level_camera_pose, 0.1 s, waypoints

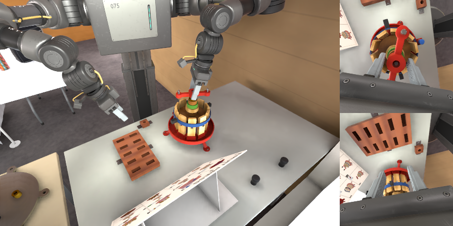R -201 446 520, 37 91 21, -49 0 87, 50. L 84 426 617, -21 98 -1, -7 0 100, 50. Base. Camera 669, -2 65 76, 100 3 0
R450611380537591521451500587050 L521606404479598499493500600050 B500500500

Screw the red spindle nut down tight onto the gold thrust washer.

R450611380537591521450500587050 L521603404479598498492500600050
